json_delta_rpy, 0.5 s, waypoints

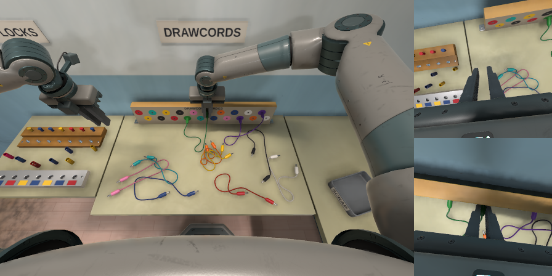R 635 0 94, 20 0 -98, 0 -100 0, 12. L 502 367 206, 20 0 -98, 0 -100 0, 20. Base. Head 0 56. Camera 128 2 662, 55 0 -83, 0 -100 0

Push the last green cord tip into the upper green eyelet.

{"right": {"position": {"x": -1.7, "y": 1.0, "z": 1.1}, "grip": 0.21}, "left": {"position": {"x": -0.6, "y": 0.0, "z": 0.2}, "rotation": {"roll": 0.1, "pitch": 0.0, "yaw": 0.0}}, "base": {"forward": -0.6, "left": 0.0, "turn_left": 0.0}}
